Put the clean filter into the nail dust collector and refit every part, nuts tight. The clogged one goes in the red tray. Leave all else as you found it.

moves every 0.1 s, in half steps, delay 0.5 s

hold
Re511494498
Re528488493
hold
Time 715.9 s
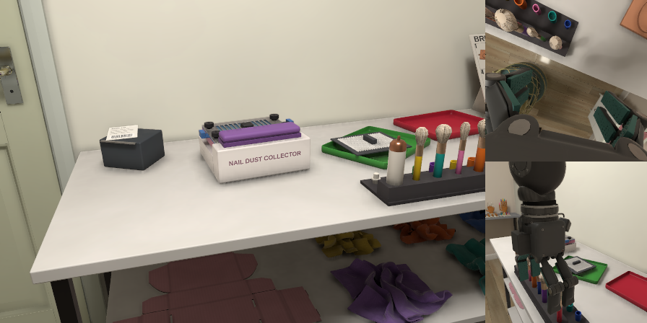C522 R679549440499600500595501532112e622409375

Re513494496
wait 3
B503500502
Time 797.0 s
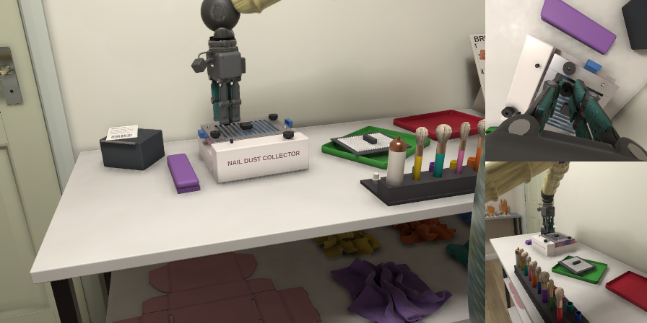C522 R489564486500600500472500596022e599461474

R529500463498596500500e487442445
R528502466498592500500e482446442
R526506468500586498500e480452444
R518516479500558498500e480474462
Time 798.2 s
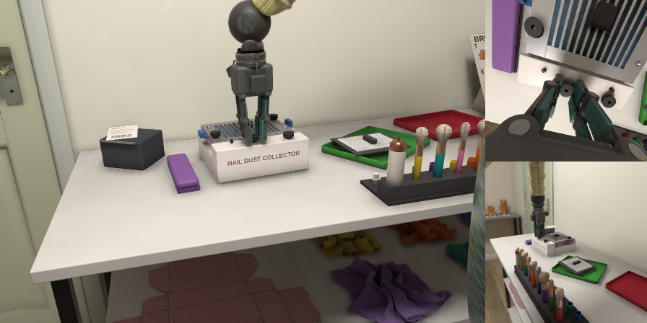C522 R503570470500600500596500529022e593435450

hold
hold
hold
R500500500500500500511
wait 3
R500496500
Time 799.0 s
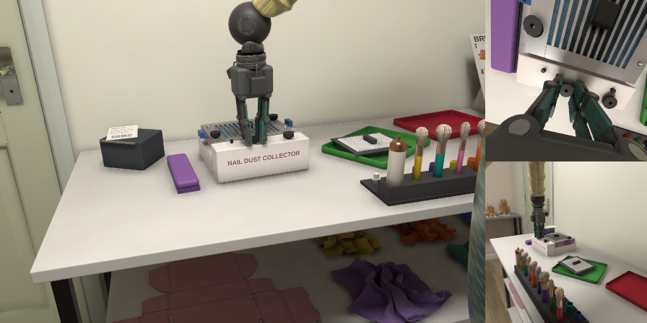C522 R503570469500600500596500529022e592435450

R500486498
R500476502500504500500
R502468511500520500500
R508470524500540500509
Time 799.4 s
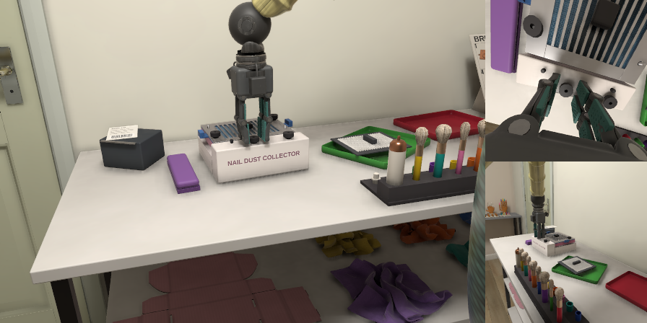C522 R503570469500600500596500529033e593435450

R513482541500566500500e494484479
R515492551500584500500e484488477
R516498556500592500500e476492473
R516500556500592500500e471494470
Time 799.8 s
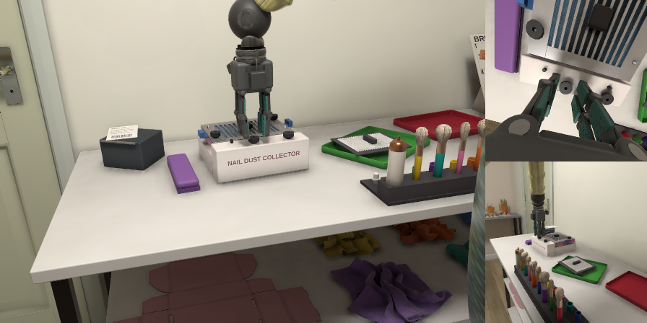C522 R503566470500600500597500522033e594433448

R516498556502592500500e468496472
R516498556502592500500
R516498556500592500500
R518500556500592500500
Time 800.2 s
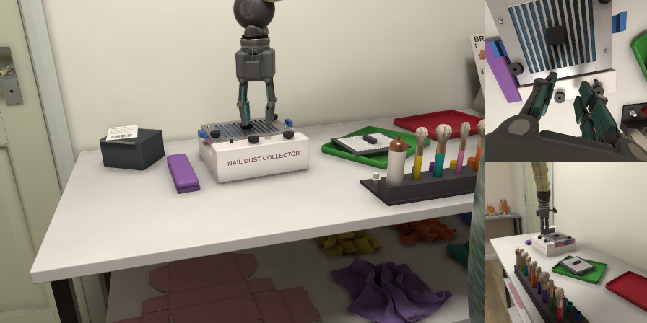C522 R507563481500600500593500464042e591430443

R518500556502592500500e463510479
R516500556502592498500e462514483
R516498556500592498500
R516500556500592500500
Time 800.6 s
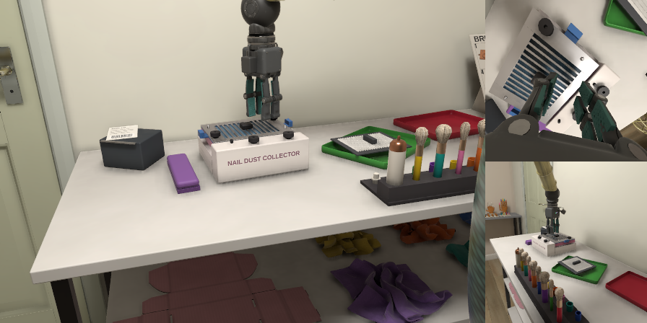C522 R511563495500600499539499408042e584430437

R517502554502590500500
R514506547502578500500
R509512528502550500500e477518502
R506516513502524500500
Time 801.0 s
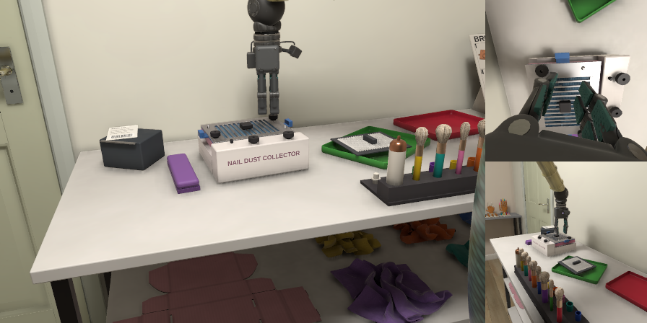C522 R514563506500600499478499402042e576433434

R503510505
hold
R498498498500500498500
hold
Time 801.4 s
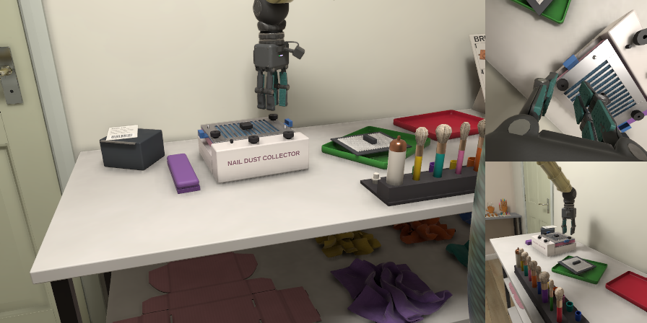C522 R517565516500600500429500429042e568438432

R500500500500500500500
hold
hold
hold
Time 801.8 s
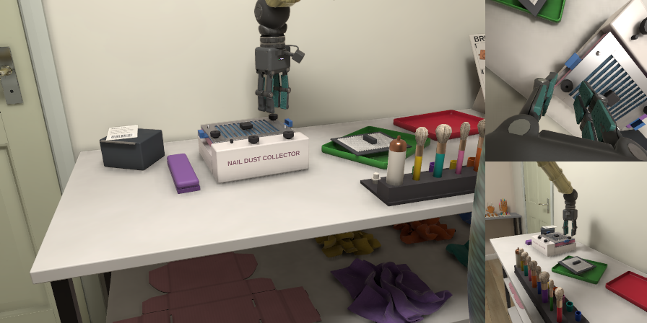C522 R517566516500600500427500432042e567438433

R498510500500500500490
R498520500
R500524500
R500520500
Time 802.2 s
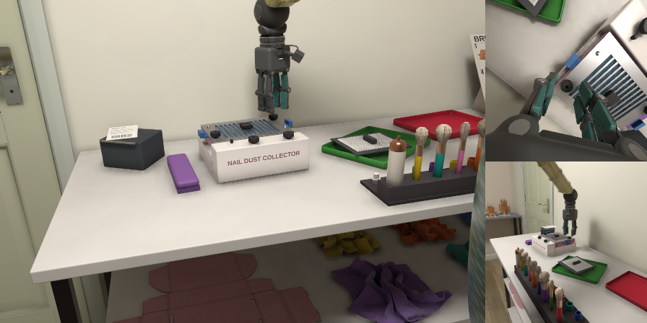C522 R517566516500600500427500432042e567438433

R500512500
hold
hold
R500500500500500500482
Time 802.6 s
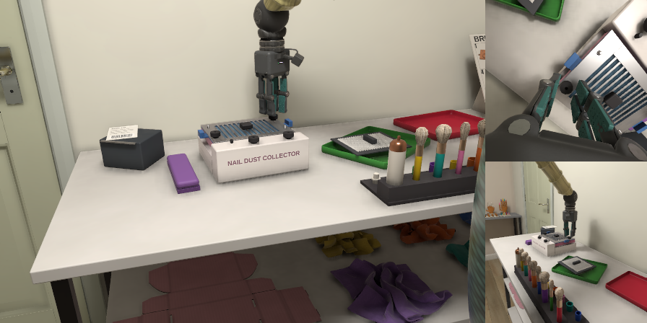C522 R517570516500600500427500432032e567440434

hold
hold
hold
hold
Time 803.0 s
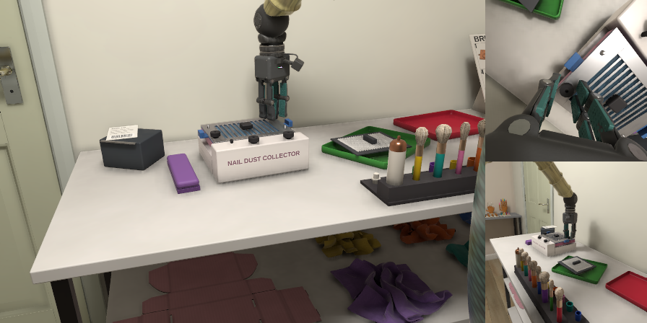C522 R517571517500600500427500432032e566441434

R500498500500500500492
hold
hold
hold
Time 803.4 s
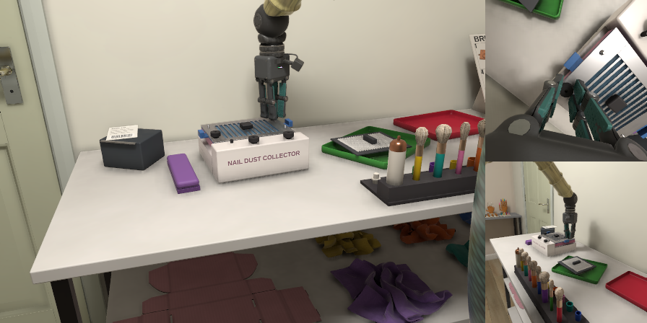C522 R517571516500600500427500432021e566441434

R500498500500468500500
R500498500500434500500
R502498500500412500500e552492540
R502498500500400500500
R502498500500396500500
R500498500500396500500e560500551
R500500500500394500500
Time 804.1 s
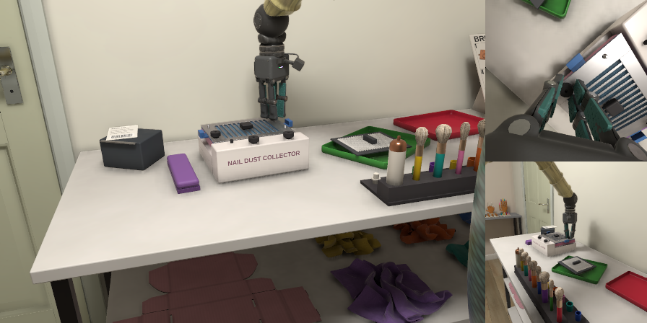C522 R517571516500600500445500417021e569440437

R500500500498394500500
R500500500498396500500e558514551
R500500500498396500500
R500500500498396500500e556522549
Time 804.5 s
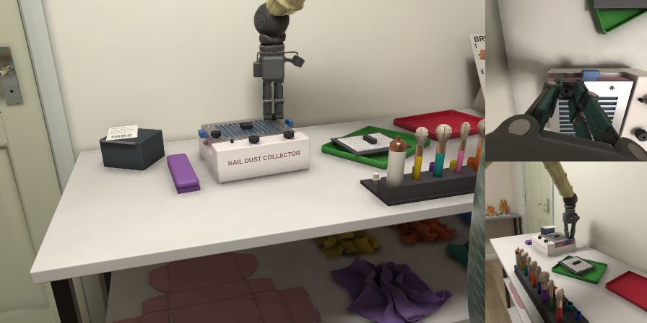C522 R517571516500600500519500402021e582440447

R500500498498396500500
R500500498498394500500e553528546
R500500498498394500500
R500500498498396498500e547536543
